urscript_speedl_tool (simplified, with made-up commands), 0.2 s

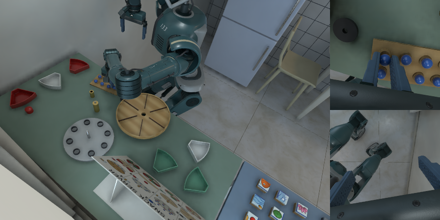R -78 629 959, 0 100 -2, -93 1 37, 110. L -156 830 751, 1 100 1, -91 0 42, 19. Base. Camera 870, 11 79 60, 99 -14 0

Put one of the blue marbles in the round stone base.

right: speedl(in_tool([0.000, 0.000, 0.000, 0.00, 0.00, 0.00]), a=5)
right: rq_move(0)
left: speedl(in_tool([0.142, -0.050, -0.157, 0.00, 0.00, 0.00]), a=5)
left: rq_move(221)
set_base([0.000, 0.000, 0.00])
